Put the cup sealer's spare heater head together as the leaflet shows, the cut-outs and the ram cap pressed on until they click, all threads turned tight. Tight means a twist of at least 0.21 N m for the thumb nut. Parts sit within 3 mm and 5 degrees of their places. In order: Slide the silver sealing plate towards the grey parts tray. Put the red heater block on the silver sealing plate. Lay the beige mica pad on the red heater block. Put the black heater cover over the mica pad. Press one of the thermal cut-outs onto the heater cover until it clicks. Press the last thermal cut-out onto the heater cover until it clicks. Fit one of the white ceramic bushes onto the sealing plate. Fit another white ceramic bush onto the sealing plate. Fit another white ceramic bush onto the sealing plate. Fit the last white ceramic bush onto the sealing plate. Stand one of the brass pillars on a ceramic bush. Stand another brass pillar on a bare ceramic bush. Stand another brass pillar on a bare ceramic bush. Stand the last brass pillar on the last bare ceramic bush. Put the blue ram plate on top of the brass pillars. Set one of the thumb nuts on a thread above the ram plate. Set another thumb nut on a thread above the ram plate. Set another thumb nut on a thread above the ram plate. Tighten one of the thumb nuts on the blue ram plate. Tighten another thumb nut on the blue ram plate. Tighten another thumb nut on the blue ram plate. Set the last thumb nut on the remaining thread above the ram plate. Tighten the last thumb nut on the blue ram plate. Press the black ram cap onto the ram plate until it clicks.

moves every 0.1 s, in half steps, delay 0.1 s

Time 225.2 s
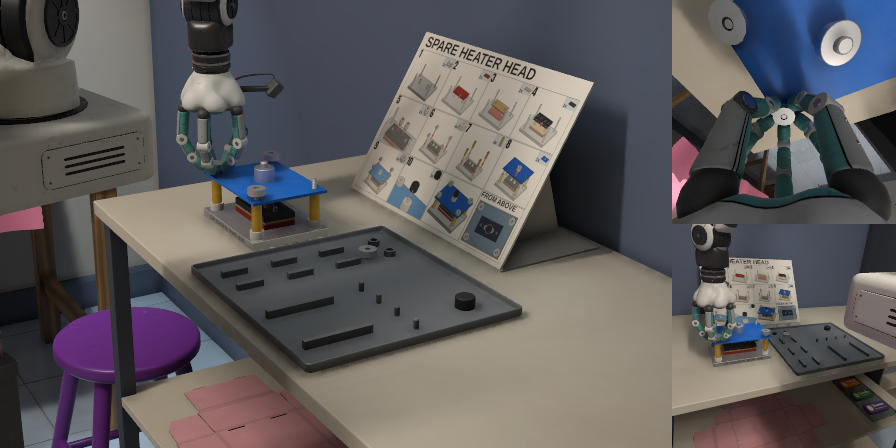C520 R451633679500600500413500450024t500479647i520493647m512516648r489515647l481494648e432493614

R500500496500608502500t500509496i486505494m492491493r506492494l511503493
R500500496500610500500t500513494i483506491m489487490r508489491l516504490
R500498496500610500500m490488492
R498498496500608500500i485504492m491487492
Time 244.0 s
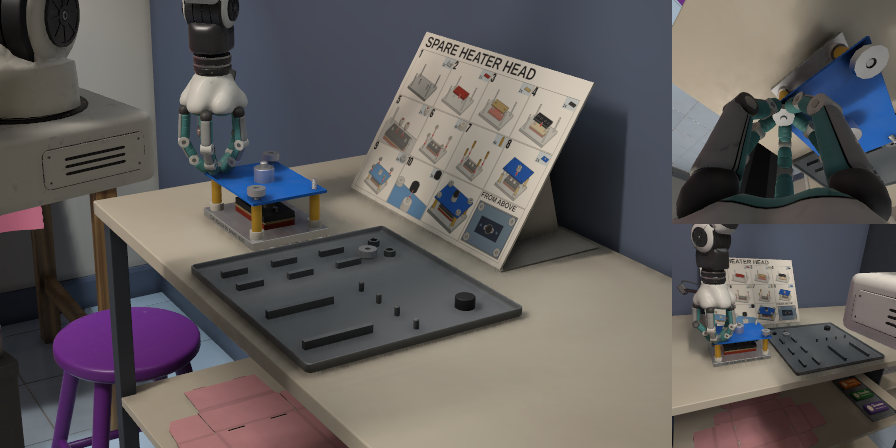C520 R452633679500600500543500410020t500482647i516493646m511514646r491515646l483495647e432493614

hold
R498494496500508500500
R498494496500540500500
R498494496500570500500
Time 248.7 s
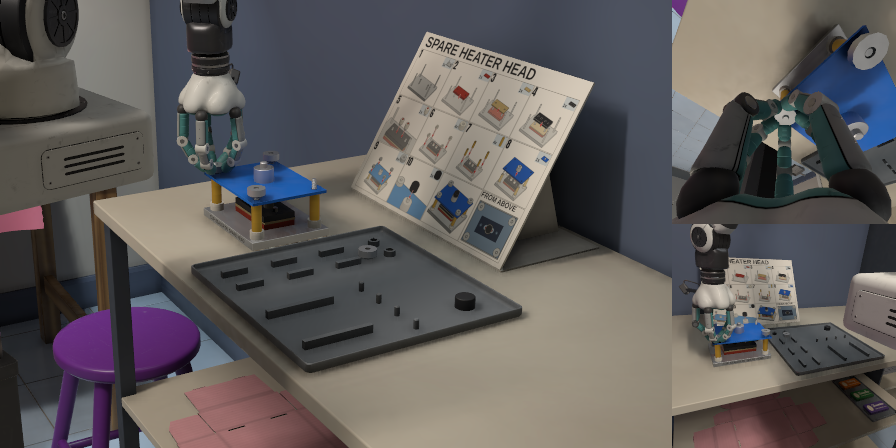C520 R451633679500600500529500404020t500483646i514488646m516511646r491514646l484499645e432493614

Rt501522485m464484474l534486478
hold
Rt501523485m463485474l534484478
Rt501521487i475528476m466483475r515472478l533489479
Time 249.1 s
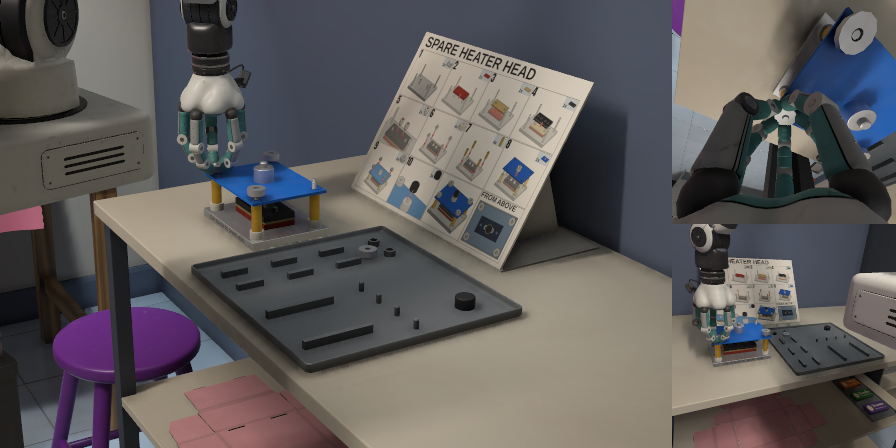C520 R451633679500600500517500401020t500483646i514488646m515512646r491514646l484499645e432493614

Rt500510495i486512491m486489491r506486492l517495492
R502494496500502500500t500499500i500500501m501499500r501500500l500501500
R502496496500486500500i501500500m501500500r499500500l499500500
R502496496500464500500m500501500r499500500
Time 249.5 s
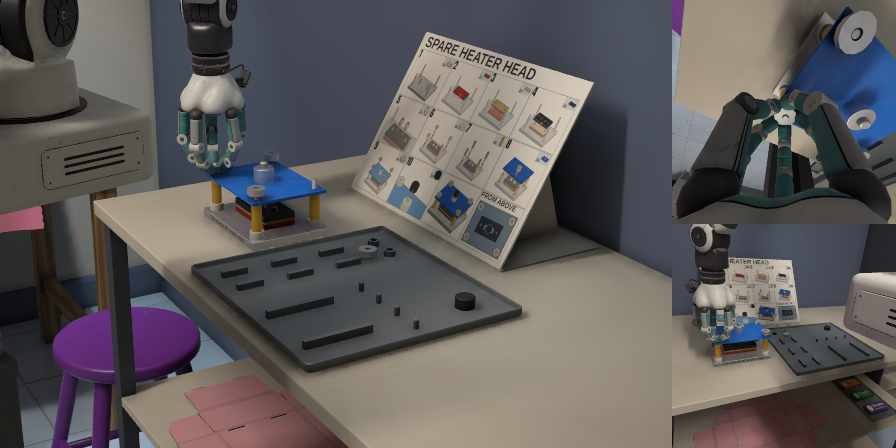C520 R451633679500600500518500402023t500481647i515486647m517512647r491515646l483499646e432493614

R502498496500438500500t500500499i501502499m499501499r499500499l500499499
R500498498500414500500t500499499i502501499m500502499r500501499l499499499
R500498498500402500500t500495499i506500499m502505499r498505499l495497499
R500496498500398500500t500494500i508502500m501507500r497507500l493495500
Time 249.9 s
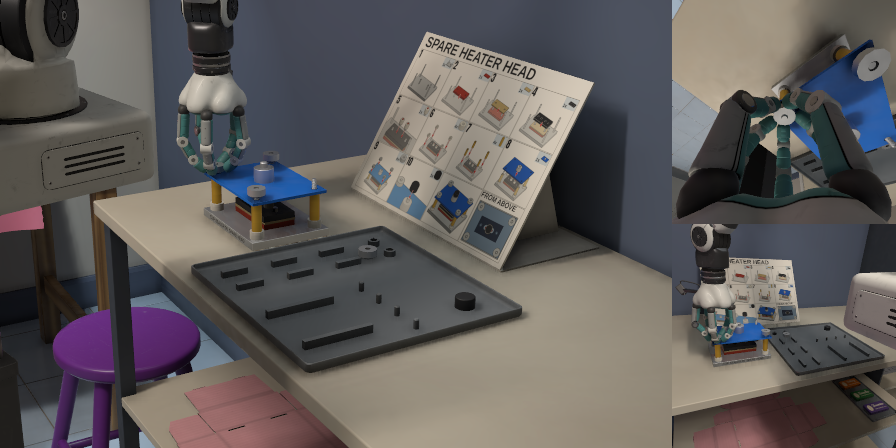C520 R451633679500600500564500423027t500479646i518487647m517514646r488516646l481497646e432493614

R500496496500398500500i508504500m499507500r497505500l493495500
R500498496500398500500t500498501i504504501m498504501r498502501l497497501
R500498498500398500500i501502500
R500498498500398500500
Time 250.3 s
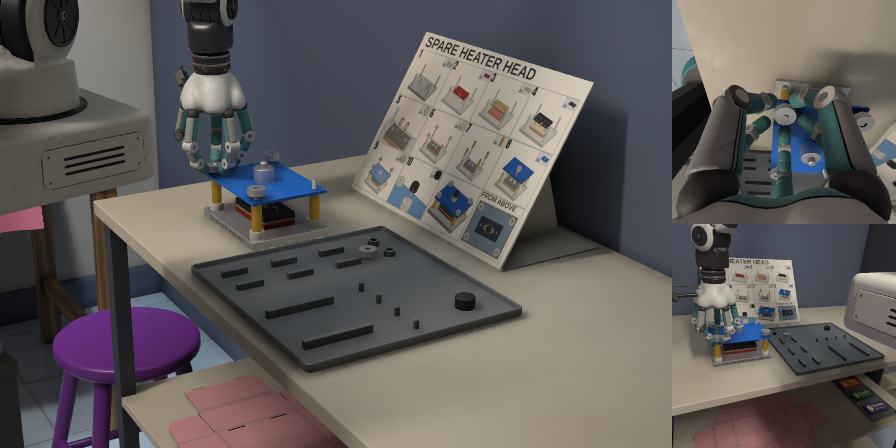C520 R451633679500600500599500488037t500473647i525491647m516521646r485522646l474493646e432493614

R500498498500398500500i499501500m499500500
R500498498500398500500
R500498498500398500500
R500498496500398500500
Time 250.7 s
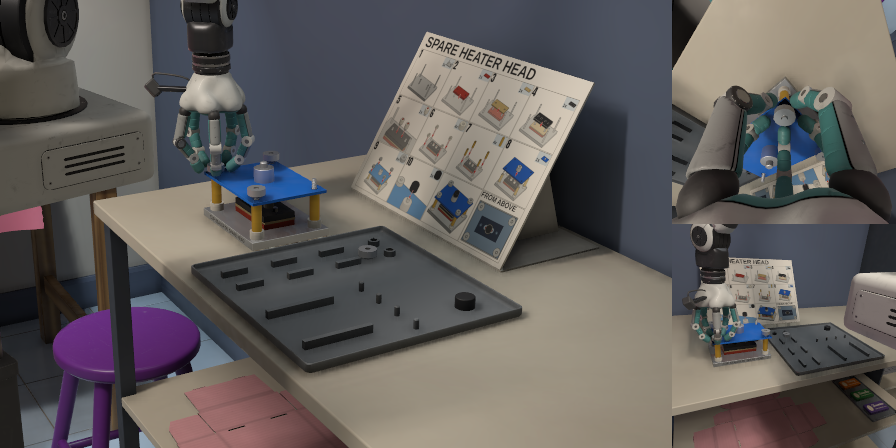C520 R451633679500600500580500560037t500474647i525492647m516521647r485521647l475492646e432493614

R500498496500398500500
R500498498500398500500
R500498498500398500500
R500498498500396500500
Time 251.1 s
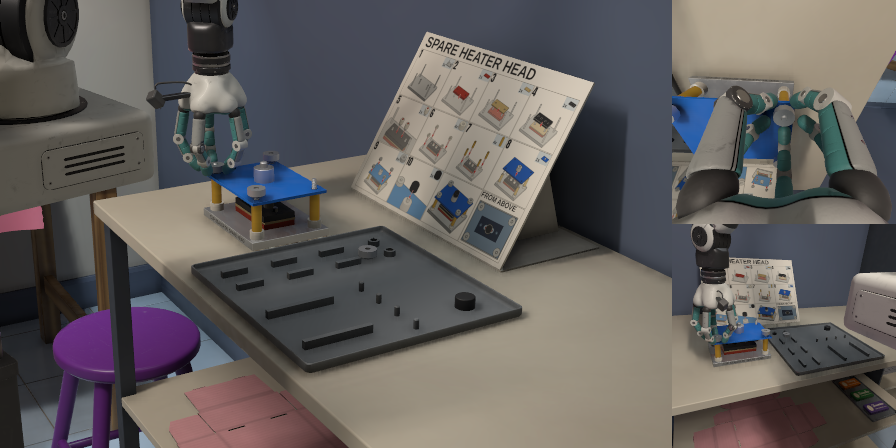C520 R451633679500600500517500599037t500474647i524492647m515521647r485521647l475492646e432493614

R500496496500396500500
R500496496500398500500
R500498498500398500500
R500498498500398500500
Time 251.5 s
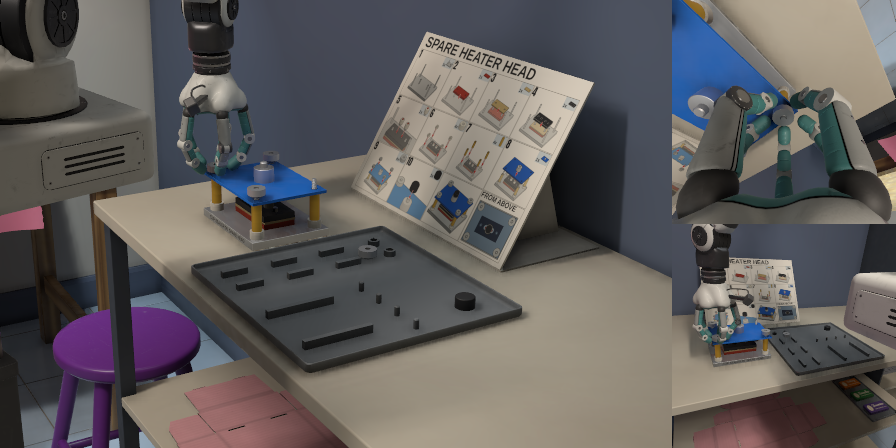C520 R451633679500600500444500583037t500474647i524492647m515521647r485521647l475492646e432493614

R500498498500398500500
R500498496500400500500
R500498496502428500500
R500498498502468500500
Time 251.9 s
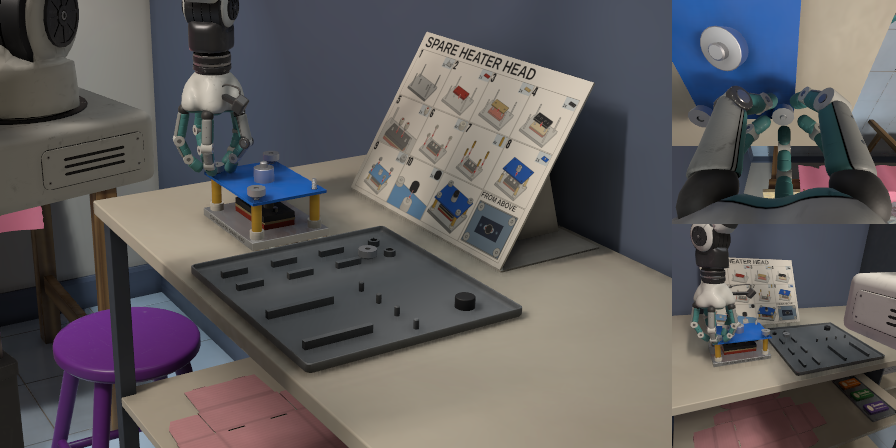C520 R451633679500600500403500524037t500474647i524492647m515521647r485521647l475492646e432493614

hold
hold
R500482496500498500500
R502468494500492500500
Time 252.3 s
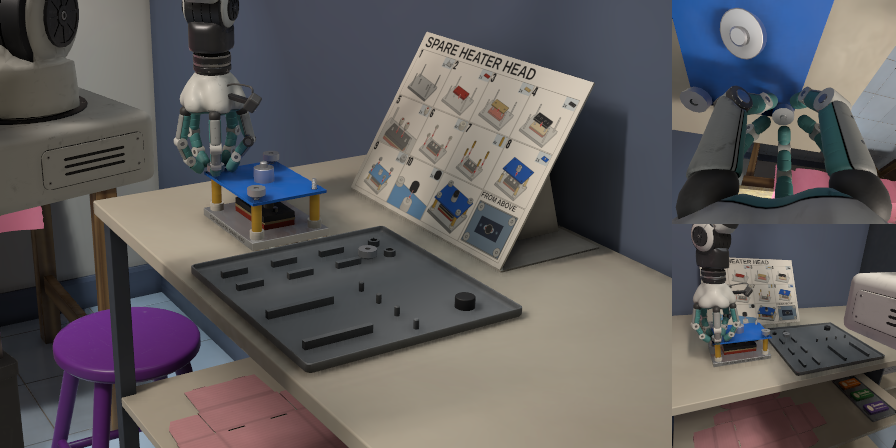C520 R451633679500600500401500517037t500474647i524492647m515521647r485521647l475492646e432492614

R508468492500482498500
R512476491500472500500
R516480493500466500500
R518482497500464500500
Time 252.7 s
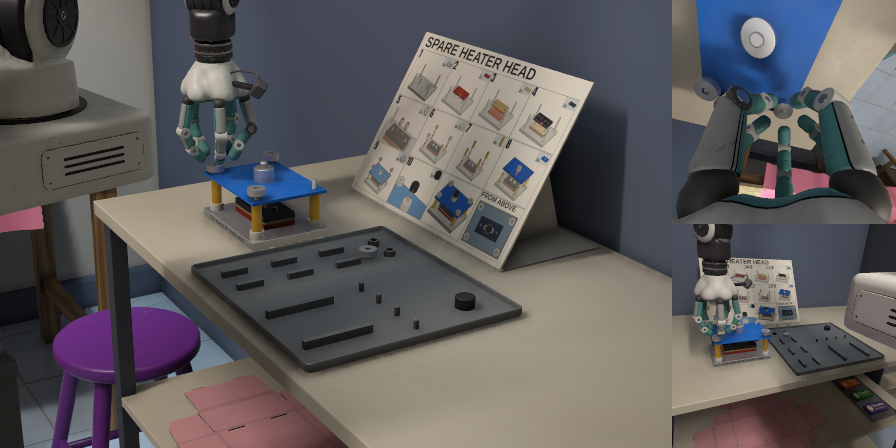C520 R453627678500600500400500501037t500474647i524492647m515521647r485521647l475492646e432489611

R518484499500464500500
R518486501500466500500
R522486505500466500500
R522486507500464500500
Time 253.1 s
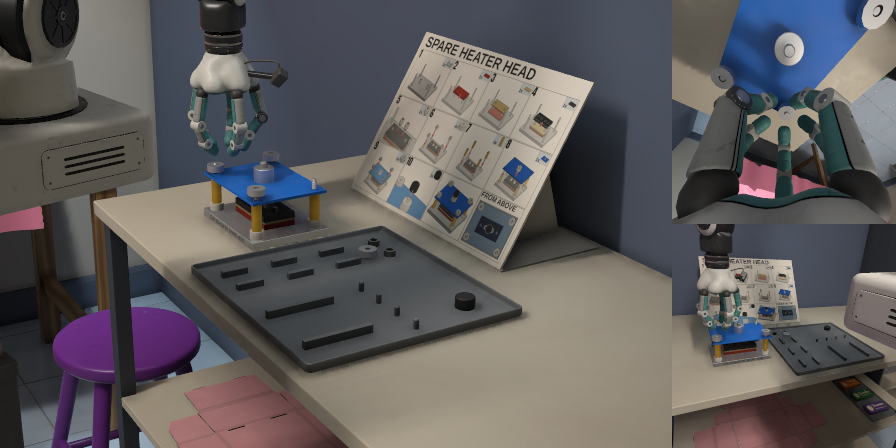C520 R457624678500600500403500475037t500474647i524492647m515521647r485521647l475492646e434489610

R525488511500464500500
R525490515500464500500
R527490518500464500500
R529490520500464498500
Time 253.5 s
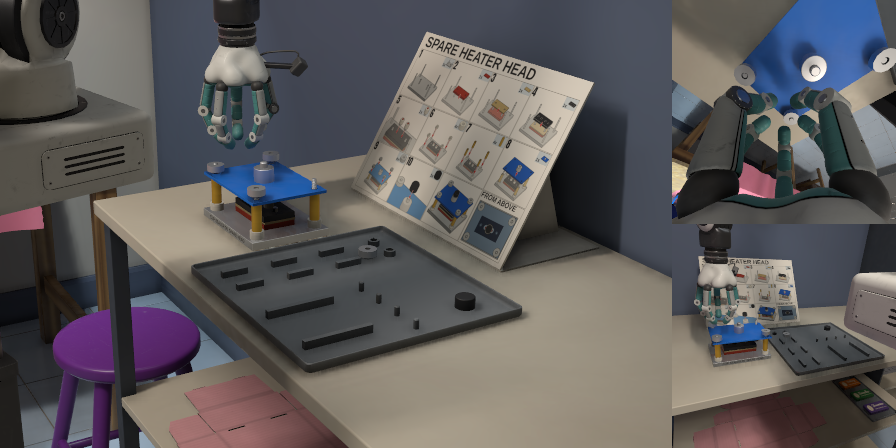C520 R463622682500600500413499450037t500474647i524492647m515521647r485521647l475492646e436491611

R529492522500464498500
R529494524502466500500
R529498524502470500500
R525502523500474500500
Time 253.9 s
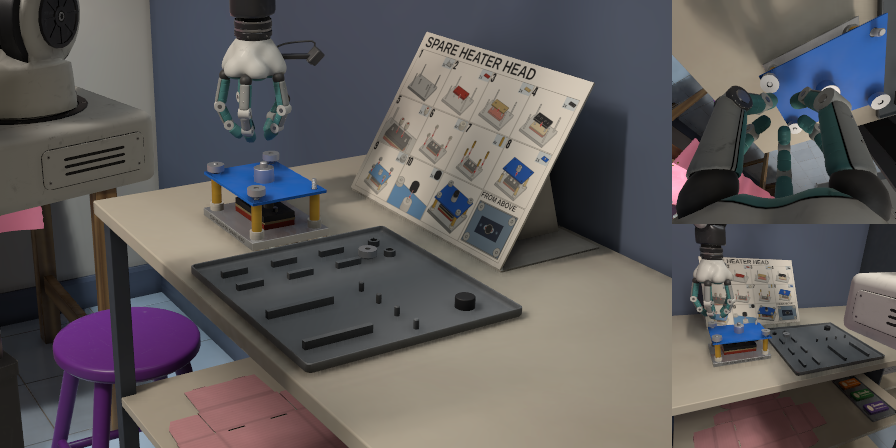C520 R469621687500600500429500429037t500474647i524492647m515521647r485521647l475492646e439495614

R519504517500480500500
R513506511500486500500
R506504504
hold
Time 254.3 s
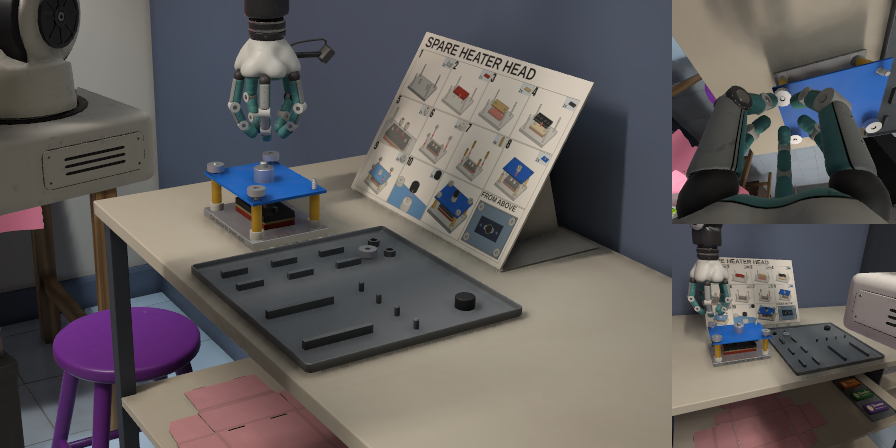C520 R473623691500600499440500420037t500474647i524492647m515521647r485521647l475492646e441499616

R500498498502500500500
hold
hold
hold
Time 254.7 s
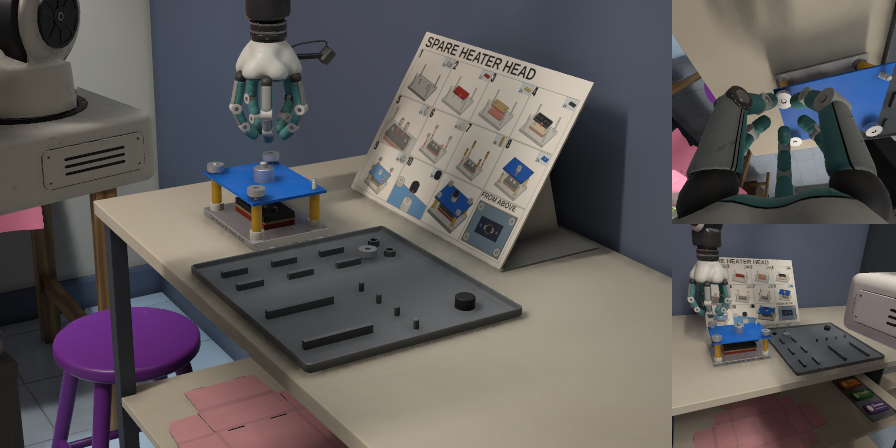C520 R473623691500600500440500420037t500474647i524492647m515521647r485521647l475492646e441499616

hold
R502512498
R502528498
R502534498
R500528498
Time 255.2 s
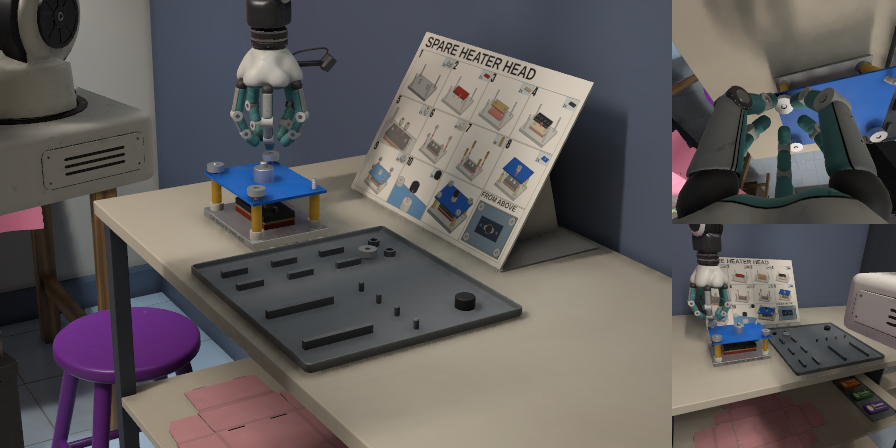C520 R473628692500600500440500420037t500474647i524492647m515521647r485521647l475492646e442502618

R500524498
R500520496
R500512496
hold
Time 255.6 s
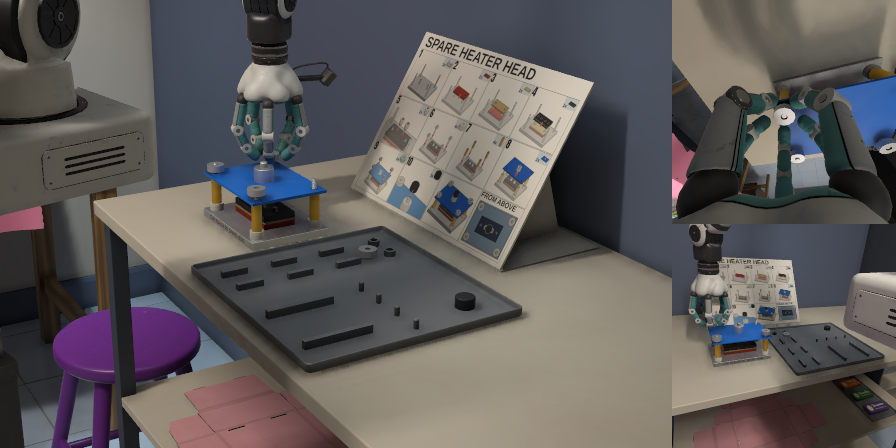C520 R473632692500600500440500420037t500474647i524492647m515521647r485521647l475492646e442504619

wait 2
Rt500504500i496501500m498497500r502497500l503500500
R500496498500506500500t500508500i493502500m496494500r504494500l507501500
R500496498500524500500t500506500i495502500m496494500r503495500l509503500
R500498498500546500500t500506500i495502500m497495500r503495500l505502500
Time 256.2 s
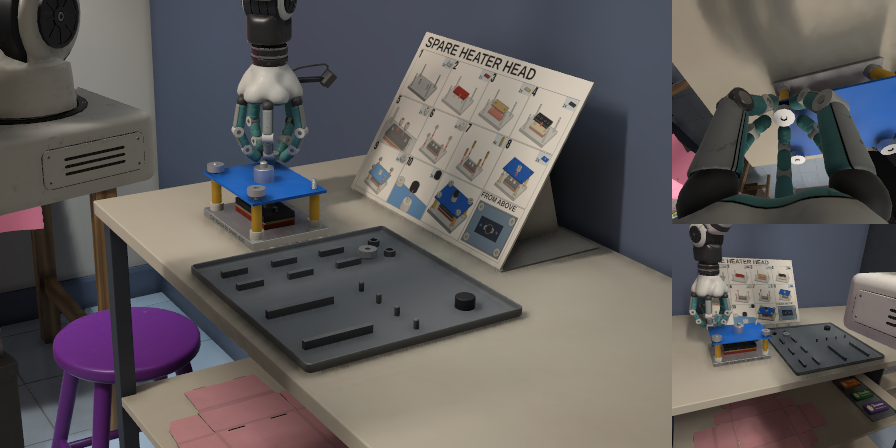C520 R473632692500600500437500423028t500479647i521493647m513518647r487518647l478493647e442504619

R500498498500574500500t500501500m497495500r500499500l505502500
R500498496500596500500t500504498i495502497m496496497r503495497l504500497
R500500496500606500500t500507496i489504494m492492494r507490494l510502495
R500500498500608500500t500511494i484506491m490488491r510486491l515503491
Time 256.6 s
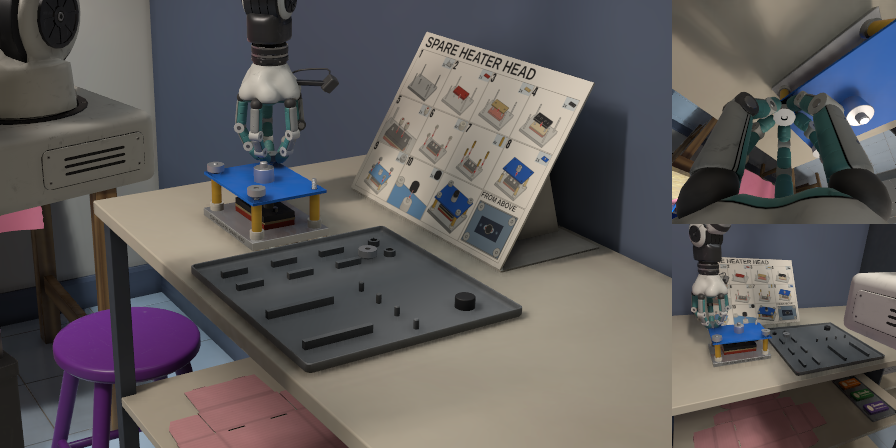C520 R473632692500600500404500471023t500481647i519493647m512515647r488516647l481495647e442504619

R500498498500608500500i485507491m490488491
R500496498500608500500l515503492
R500496498500608500500r510488492
R500496498502608500500
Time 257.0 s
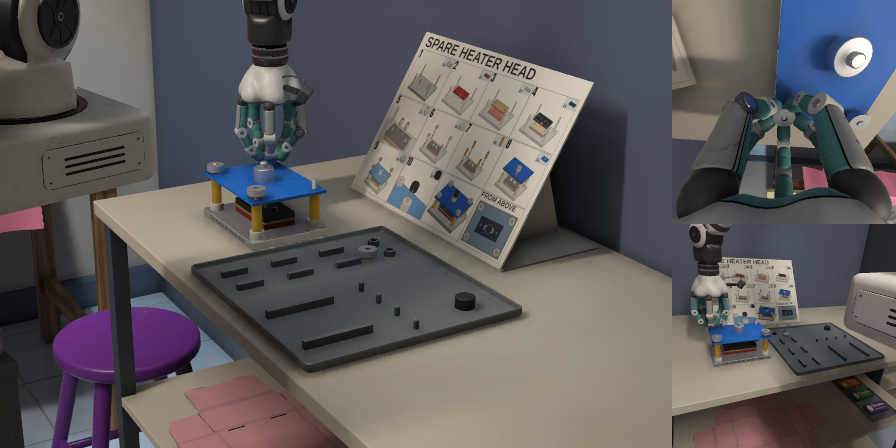C520 R473633692500600500412500548021t500482646i518493646m511515646r488515647l482495646e443505619

R498496498502608500500
R498496498500608500500
R500496498500608500500
R500496498500608500500
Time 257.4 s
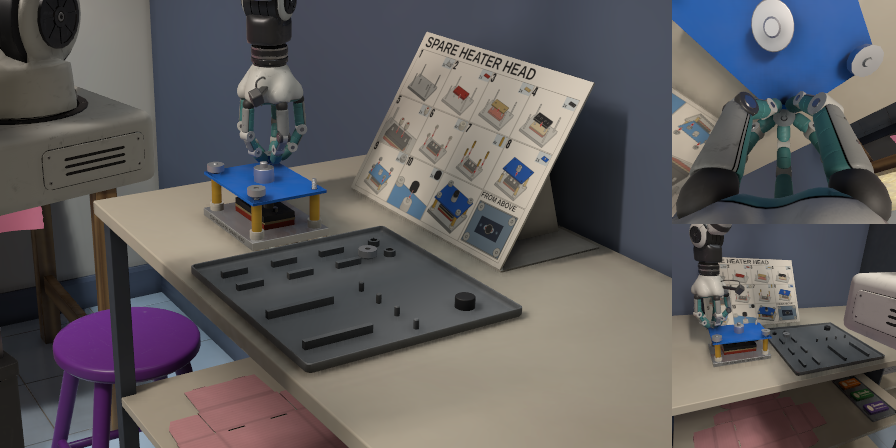C520 R473633691500600500474500596021t500482646i517493646m511515646r488515647l482495646e442504619

R500496498500608500500i486508492m490489492l515502492
R500496498500608500500
R500496498502608500500
R500496498502608500500
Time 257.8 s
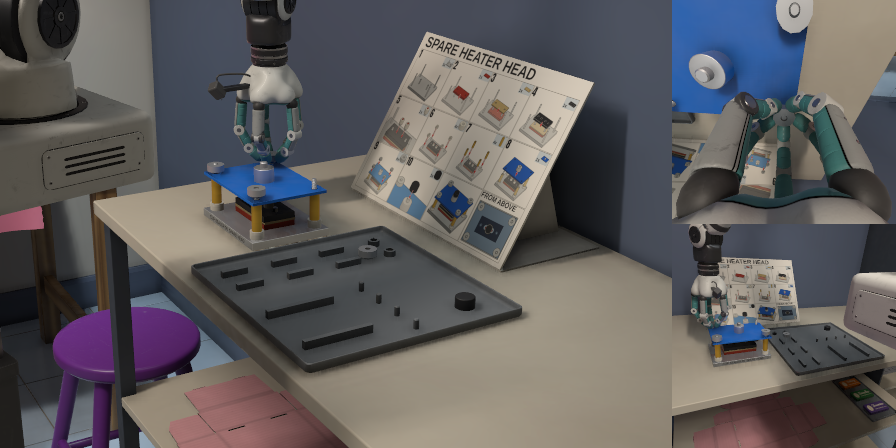C520 R473633692500600500551500586021t500482646i518493646m511515646r488515647l482494646e442504619

R500496498500608500500
R500496498500608500500
R500496498502608500500
R500496496502608500500
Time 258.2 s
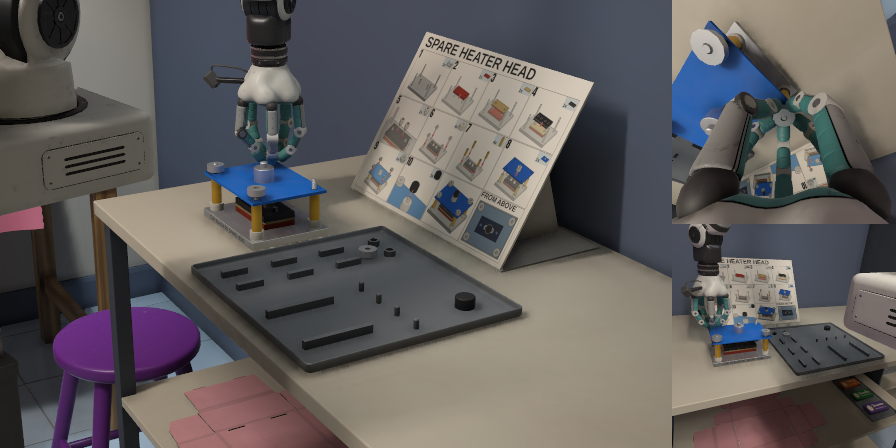C520 R473633692500600500597500523021t500482646i518493646m511515646r488515647l482494646e442504619

R500496496500608500500i487508492r511489492l515501492
R500496496500608500500
R498496496500608500500
R498496496502608500500
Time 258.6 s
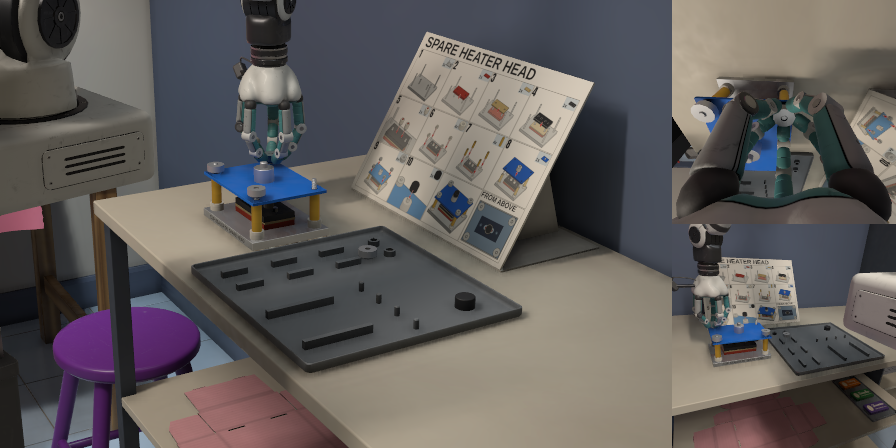C520 R473633692500600500584500446021t500482646i518494646m511515646r488515647l482494646e442504619

R498496496500608500500
R500496496500608500500
R500496496500608500500
R498496496500602500500
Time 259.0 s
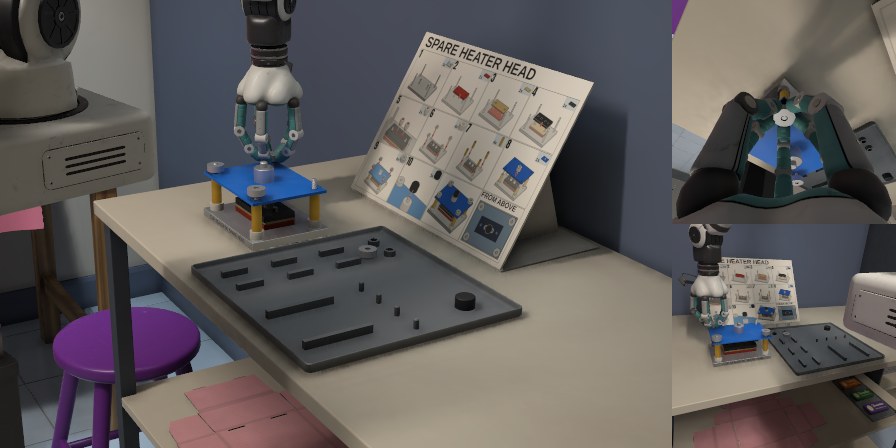C520 R473633692500600500520500402021t500482646i518494646m511515646r488515647l483494646e442504619

R498496496500564500500
R498496496500524500500
hold
Rm491488492r512490492
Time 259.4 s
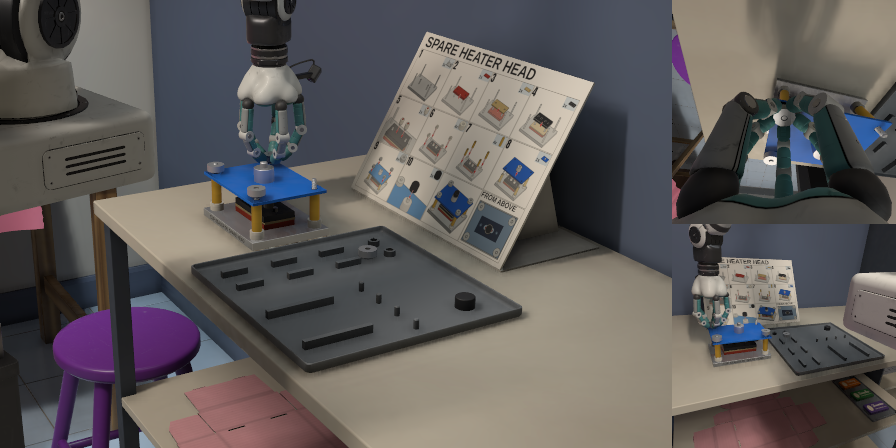C520 R473633692500600500481500402021t500482646i518494647m511515646r488515647l483494646e442504619

Rt500508496i489507494m493491494r509492494l511501494
R498496496500496500500t500503499i496502498m497497498r503497498l504500498
R498496496500492500500t500499500i501500500m500501500r499500500l499500500
R498496496500474500500
R498496496500452500500m500501500r500501500l499500500
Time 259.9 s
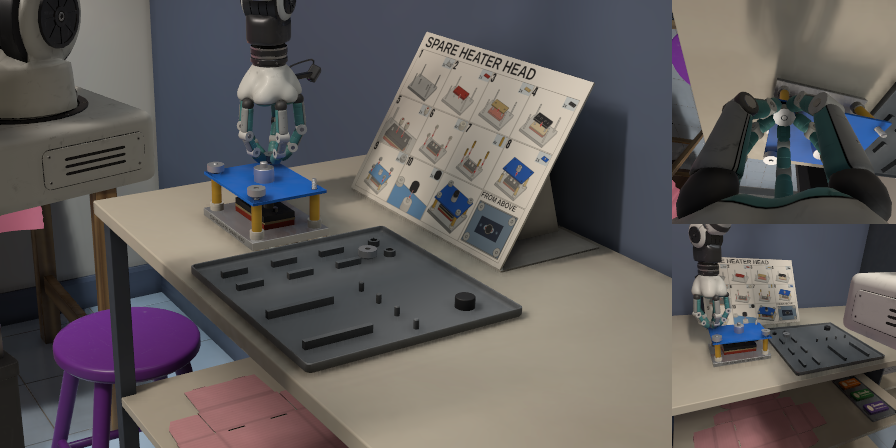C520 R473633692500600500485500401024t500480647i520493647m512516647r487516647l481494646e442504619

R500498496500424500500t500500499i500500499r500501500
R500498496500404500500t500498499i502499499m502502499r499503499l497499499
R500498496500394500500t500495499i505498499m504504499r498504499l496498500
R500498498500392500500t500495500i505498500r498504500l496499500
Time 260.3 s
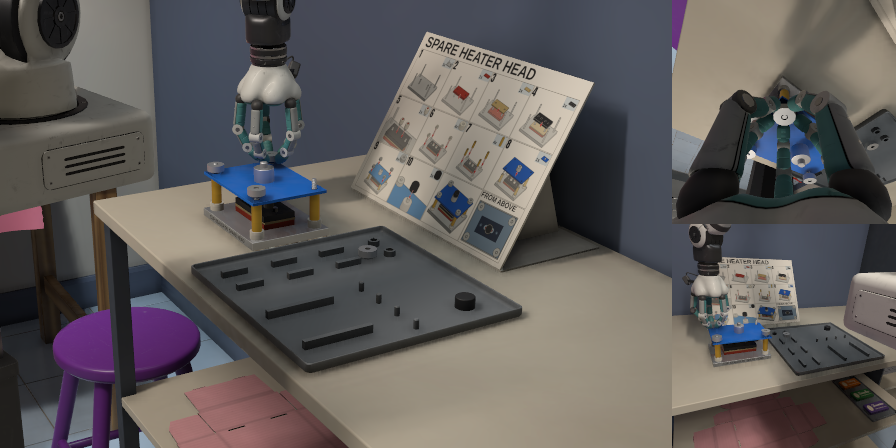C520 R473633691500600500543500410028t500478646i521493646m513518646r487517646l480493646e442504619

R500498498500392500500i503499500m502502500
R500498498500392500500
R500498498500392500500l499500500
R500498498500392500500i499501500
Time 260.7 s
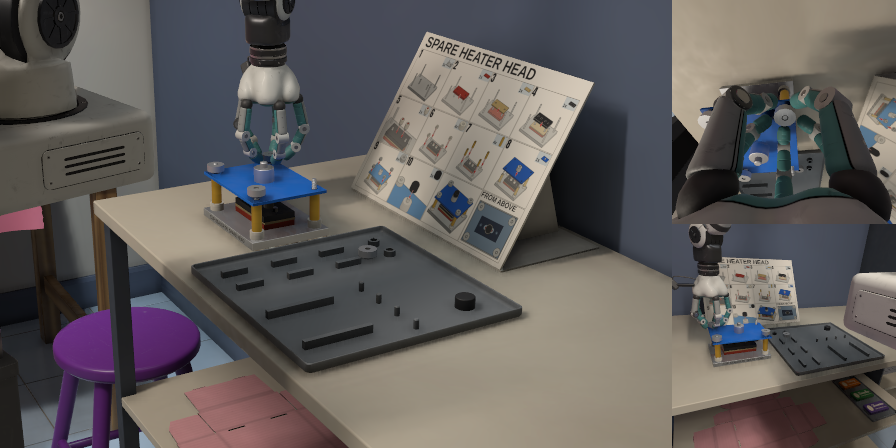C520 R473633691500600500595500468035t500474646i525492646m515521646r485520647l477492646e442504619

R500496496500392500500t500501500
R500496496500392500500
R500498498500392500500
R500498498500392500500
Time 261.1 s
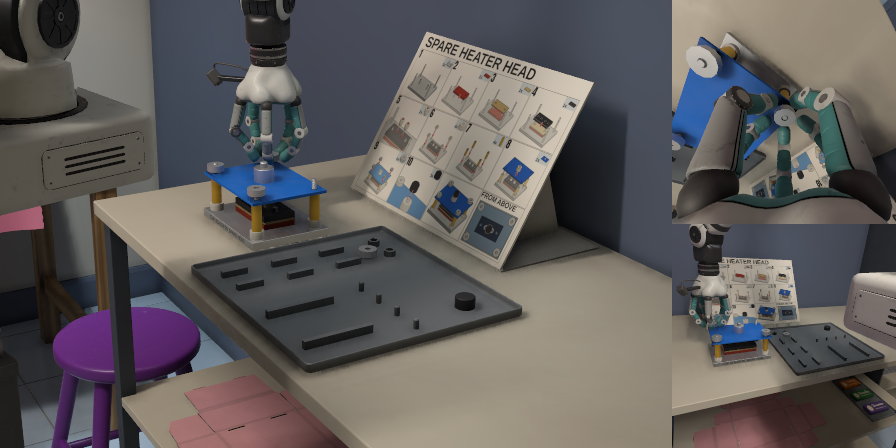C520 R473633691500600500589499546035t500475646i524492646m515521646r485520647l476492646e442504619

R500498498500390500500
R500498496500392500500
R500498496500392500500
R500496498500392500500
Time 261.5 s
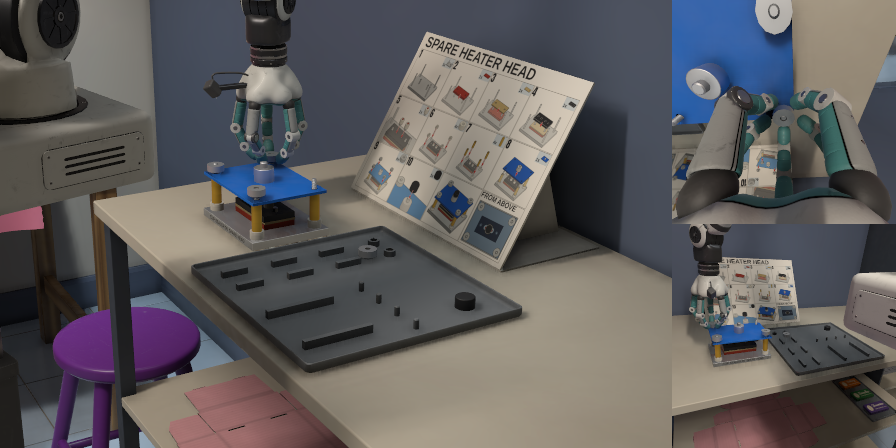C520 R473633691500600500528500596035t500475646i524492646m515521646r485520647l476492646e442504619

R500496498500392500500
R500498498500392500500
R500498496500392498500
R500498496500392498500
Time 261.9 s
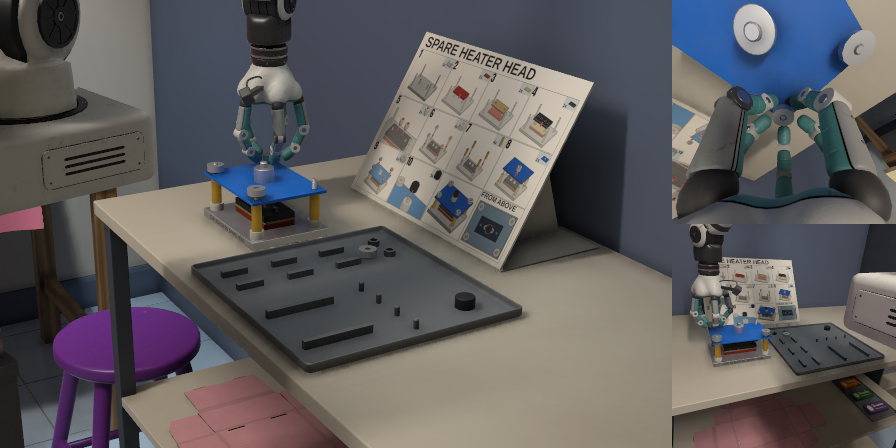C520 R473633692500600500450500587035t500475646i524492646m515521646r485520647l476492646e442504619

R498498498500392500500
R500498498500392500500
R500498498500392500500
R500498496500392500500
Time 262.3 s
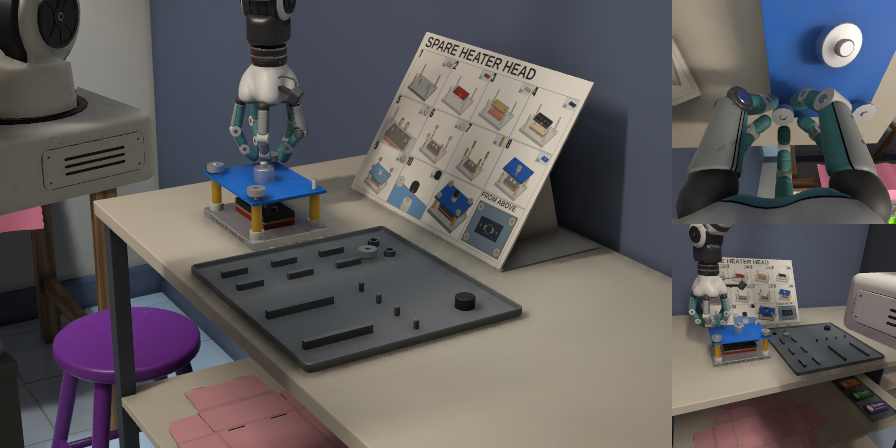C520 R473633691500600500403500525035t500475646i524492646m515521646r485520647l476492646e442504619

R500498496500392500500
R500496498500392500500
R500496498500390500500
R500498496500398500500
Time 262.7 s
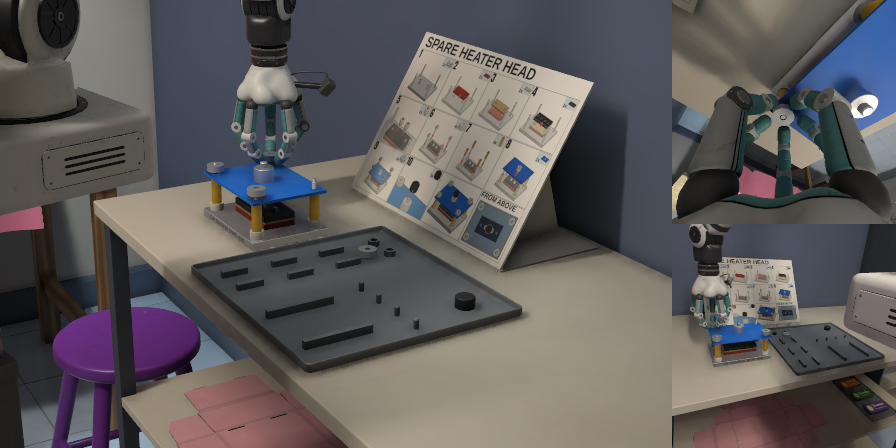C520 R473633692500600500415500447035t500475646i524492646m515521646r485520647l476492646e442504619

R500498496502436500500
hold
hold
R500498498500500500500
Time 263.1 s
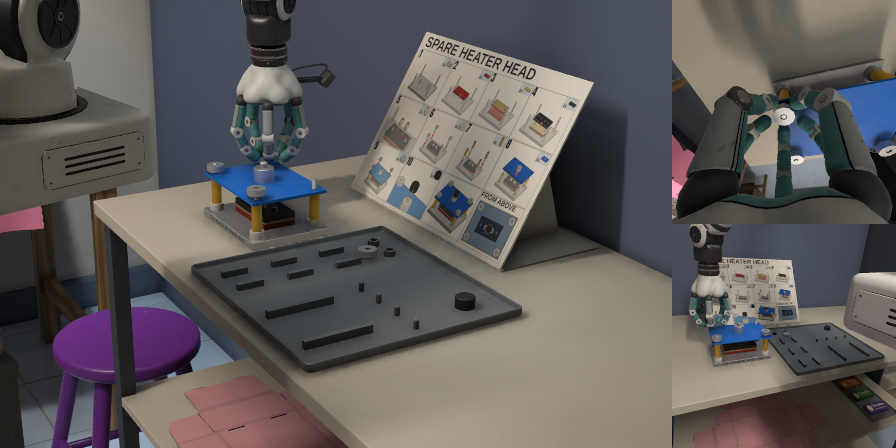C520 R473633691500600500441500419035t500475646i524492646m515521646r485520647l476492646e442504619

hold
Rt500501500i499500500r501499500l501500500
R500498496500502500500t500505500i496501500m497497500r503496500l504501500
R500498496500506500500i492502500m495494500l507502500
R500498498500524500500t500505500i496501500m494492500r503496500l504501500
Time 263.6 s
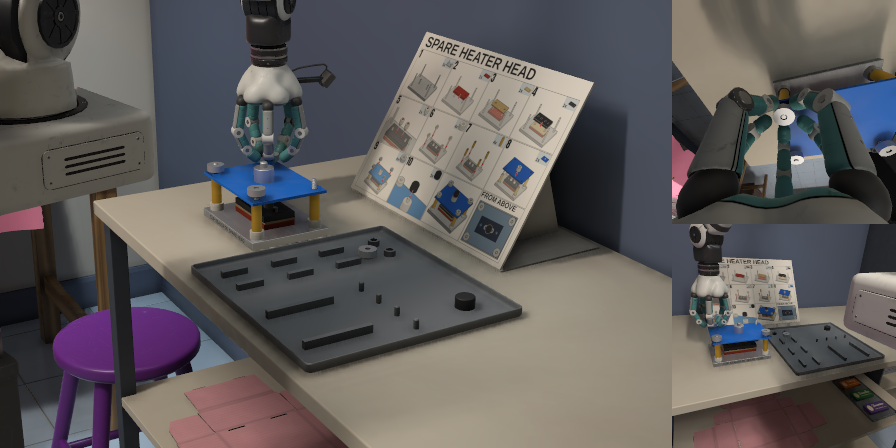C520 R473633691500600500440500420029t500478647i521493647m513519646r487518647l479493646e442504619

R500496498500548500500t500499500i495501500m498496500r503496500l504502500
R498498496500574500500t500499500i500500499m501500500r503496500l504502500
R498498496500596500500t500504498i496503498m497497498r502496498l504501498
R500498498500606500500t500509496i490505494m493492494r505492494l510503494
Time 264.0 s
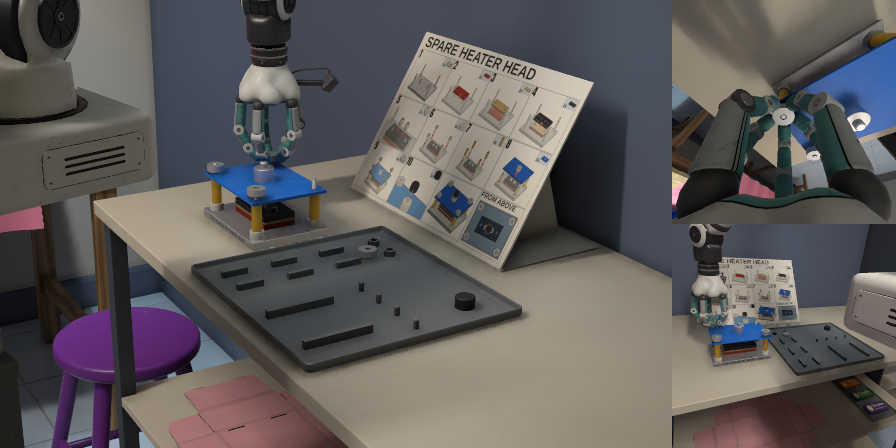C520 R473633691500600500408500460024t500478647i519492647m512515647r489516647l481494647e442504619

R500498498500608500500t500512495i484507492m490487492r508488491l515504491
R500498496500608500500i485506491r508487491
R500496496500608500500t500510495i486506492
R500496496500610500500
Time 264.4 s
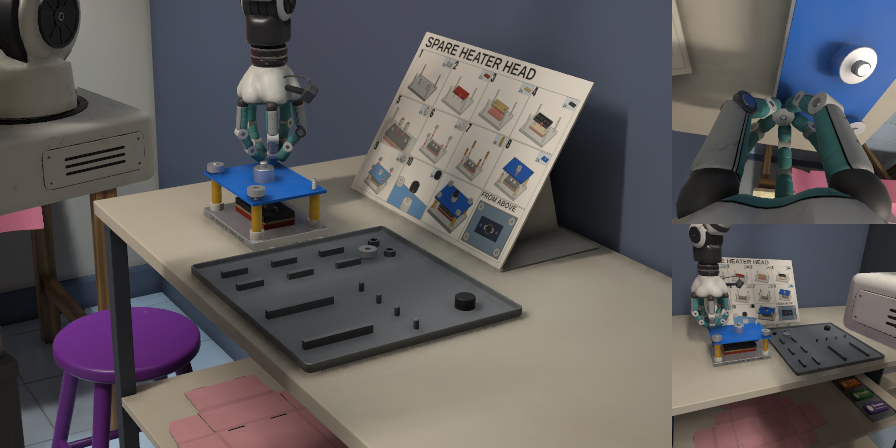C520 R473633692500600500407500538021t500480646i517493646m510514646r490516646l482495646e442504619

R500496496500610500500
R500496496502608500500
R500496496500608500500
R500496496500608500500
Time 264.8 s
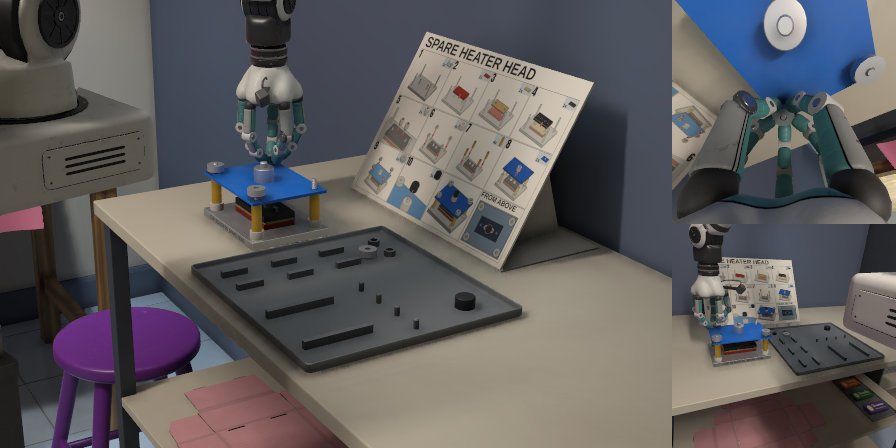C520 R473633692500600500463500593021t500481646i517493646m510515646r490516646l482495646e442504619

R500496496500608500500
R498496496500608500500
R498496496500608500500
R498496496502608500500
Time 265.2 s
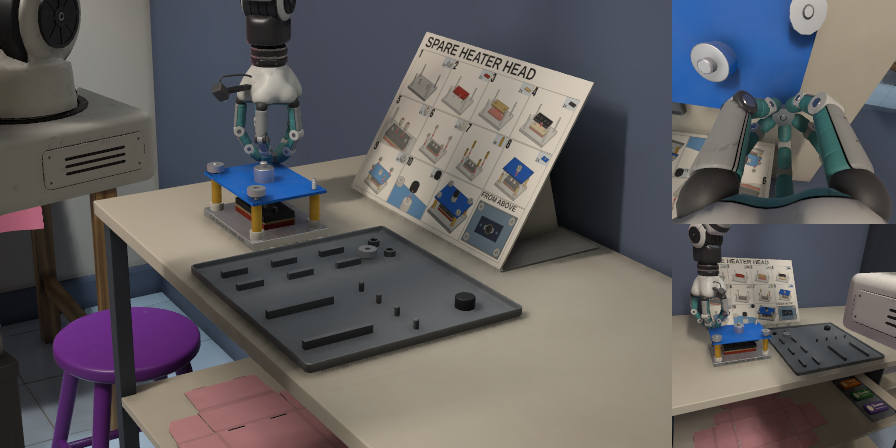C520 R473633692500600500541500591021t500481646i517493646m510515646r490516646l482495646e442504619

R498496496502610500500
R498496496500610502500
R498498496500608502500m492487491r507486492l514504492
R498496496500608500500
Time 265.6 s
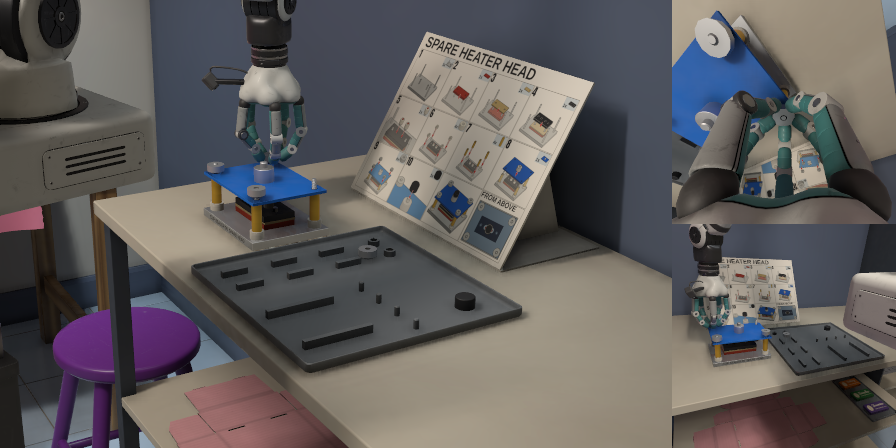C520 R473633692500600500594500533021t500481646i517493646m510515646r490516646l482495646e442504619

R498496496500608500500
R498496496500608500500
R498496496500608500500
R498496496500608500500
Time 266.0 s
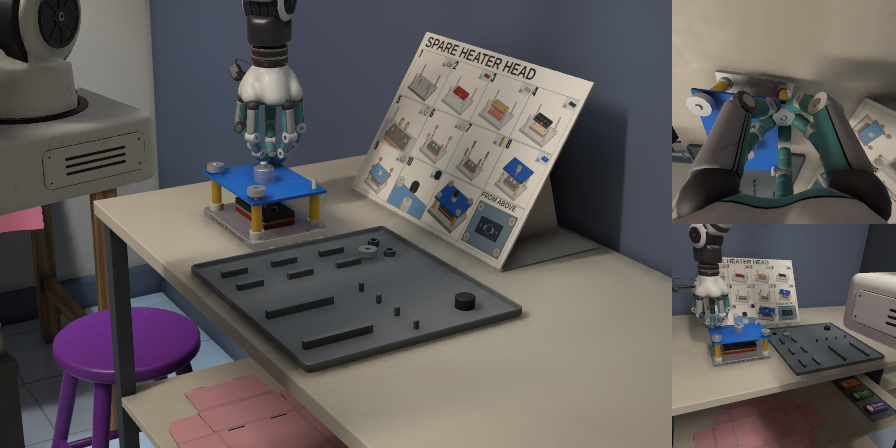C520 R473633692500600500590500455022t500481646i517493646m510515646r490516646l482496646e442504619

R498496496502608500500
R498496496502610500500
R498496498500610500500
R498496498500608500500i486507492
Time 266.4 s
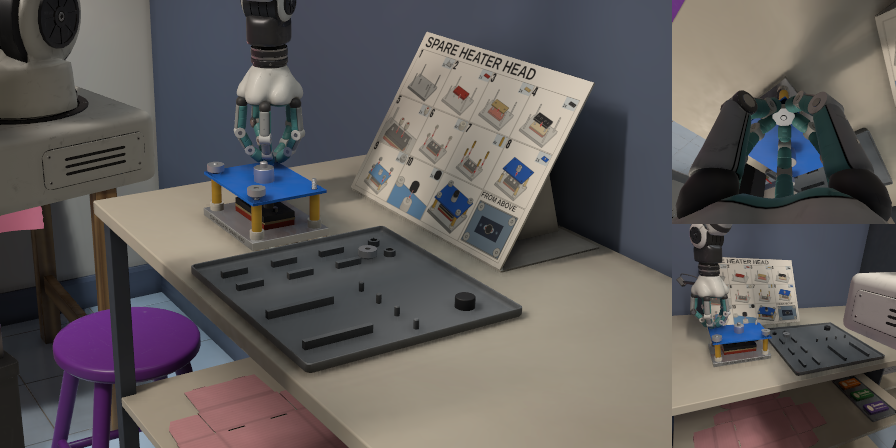C520 R473633691500600500529500404021t500481646i517493646m510514646r490516646l482496646e442504619

R498496498500600500500
R498496498500564500500
hold
hold
